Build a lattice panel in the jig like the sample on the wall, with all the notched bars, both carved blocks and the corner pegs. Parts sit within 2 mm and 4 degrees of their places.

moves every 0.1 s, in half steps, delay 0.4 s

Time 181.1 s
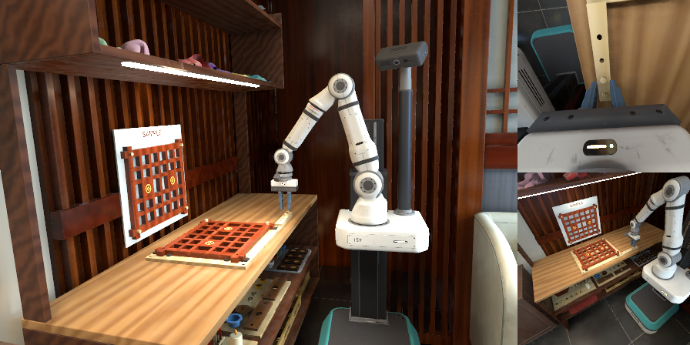C508 R521605648500600500405500531023e579476630

R500508500
R500518500
R500522500
R500520500
hold
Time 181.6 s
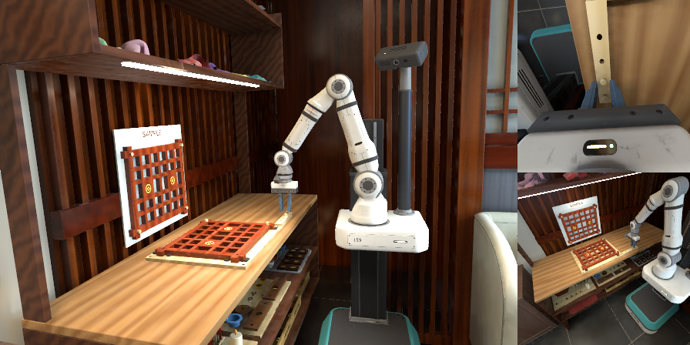C508 R521606648500600500405500531023e578476631

R500504500
hold
R500500500500500500478
hold
hold
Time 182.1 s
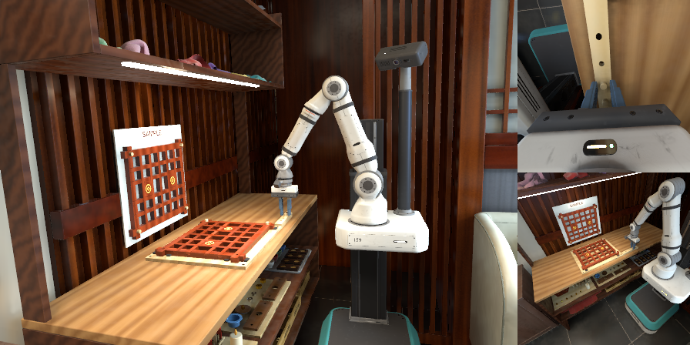C508 R521610648500600500405500531023e575477632

hold
hold
hold
hold
hold
R500480500
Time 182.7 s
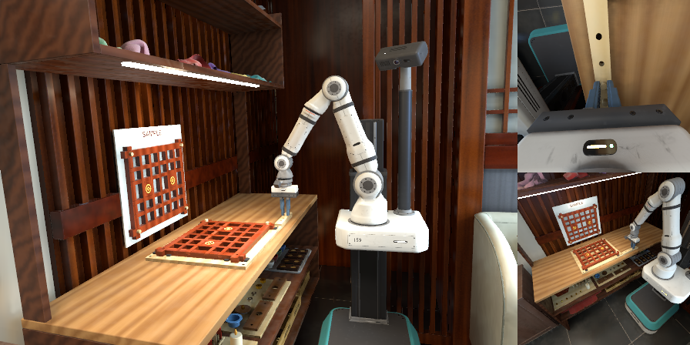C508 R521610648500600500405500531012e575477632

R499458498
R497434488
R490424473
R477436443
R467462417
R458484400
R458496396
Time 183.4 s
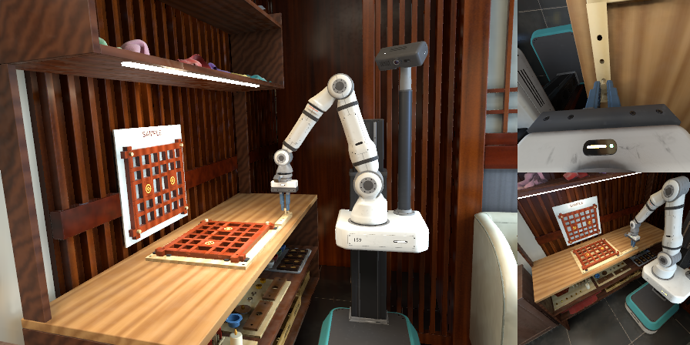C508 R520600647500600500405500531012e585474628

R458500396
R458502396
R458502396
R458502396
R457502394
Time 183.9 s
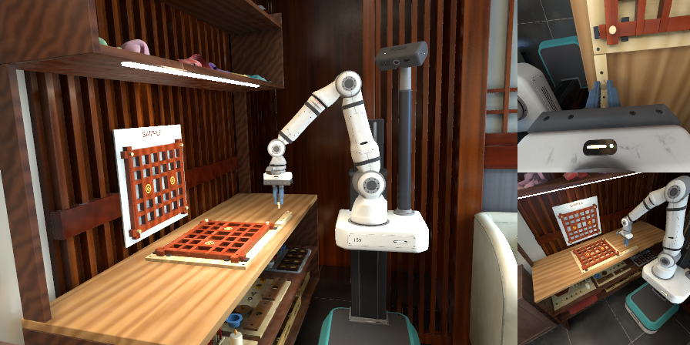C508 R511592624500600501405500531012e582475622

R457502394
R458504396
R456502397
R458502396
R458502396
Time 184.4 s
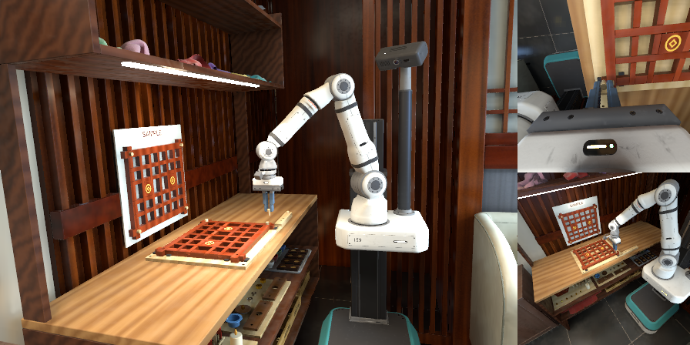C508 R501592597500600501405500531012e572478613

R458502396
R456500397
R457500399
R459502398
R461504401
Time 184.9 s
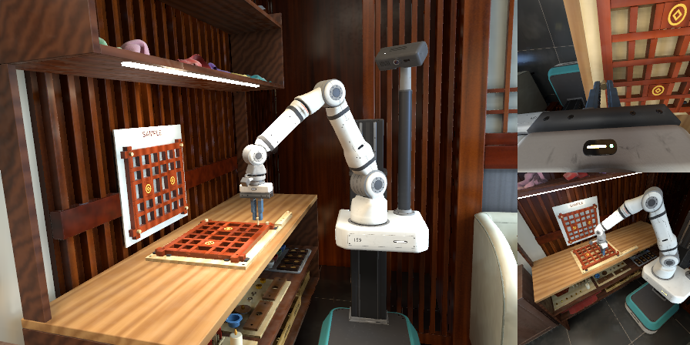C508 R490593569500600500405500531012e560485601

R463508407
R468518423
R474530438
R486534464
R494532487
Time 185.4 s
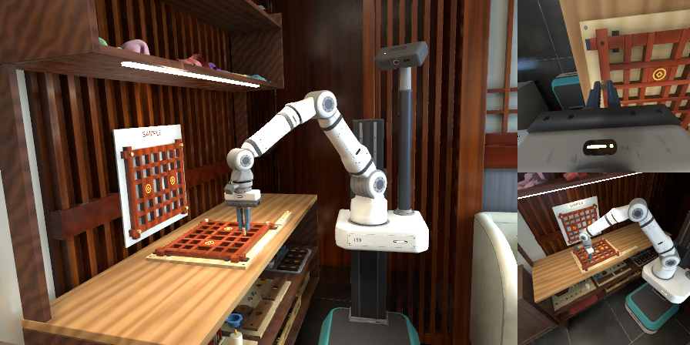C508 R479593543500600500405500531012e549497586

R500520500
R501510502
hold
hold
R500500500
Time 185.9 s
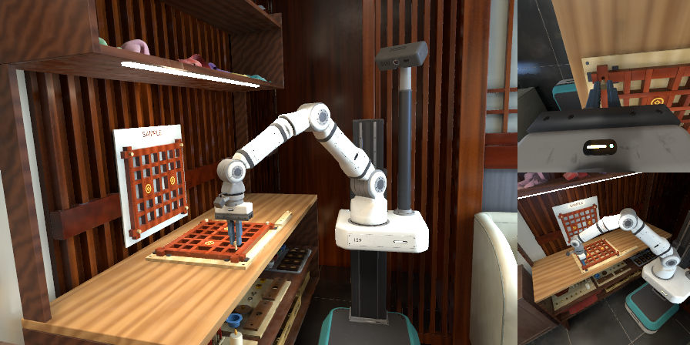C508 R475601532500600500405500531012e544504580

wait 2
R500500500
R500502500
R500508500
R500512500
R500514500
R500516500
R501518502
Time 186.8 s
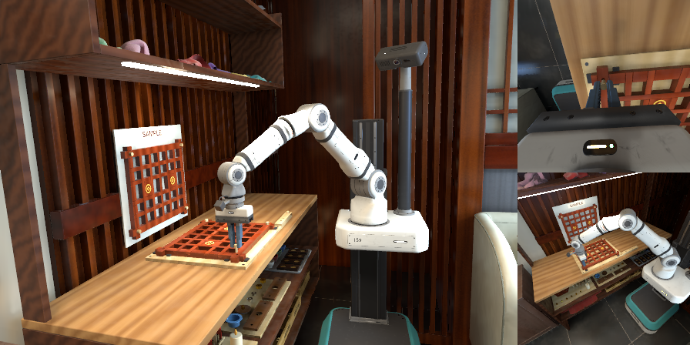C508 R475602532500600500405500531012e544504580

R500518500
R500514500
R500510500
hold
hold
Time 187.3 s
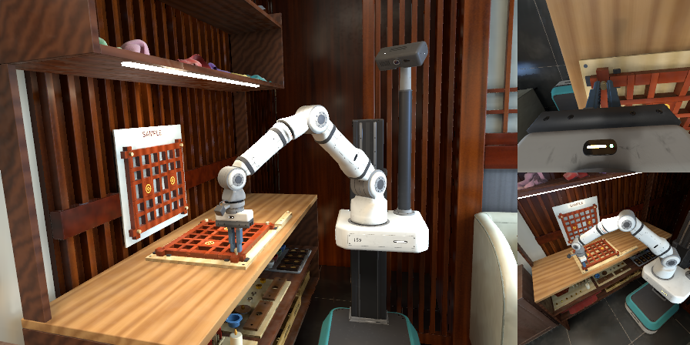C508 R475606532500600500405500531012e543506579

R500504500500500500511
R500502500
hold
hold
hold
hold
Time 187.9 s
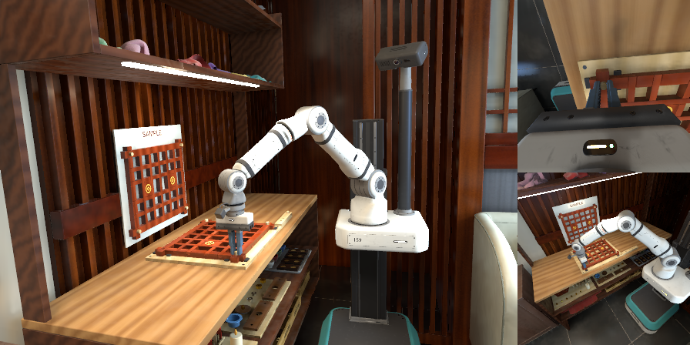C508 R475607532500600500405500531012e543506579

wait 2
R500486500
R500470500
R501456502
R500450500
R500456500
